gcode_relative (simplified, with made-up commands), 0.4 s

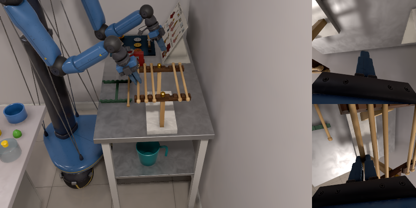R 569 -54 222, 38 23 -89, 77 45 45, 11. L 542 290 216, 45 5 -89, -10 100 0, 0. Base. Camera 1102 -927 989, -33 67 -67, 89 45 1

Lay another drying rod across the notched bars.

T1 G91 G1 X0.2 Y0.0 Z0.7 A0.0 B0.0 C0.0 S25.8
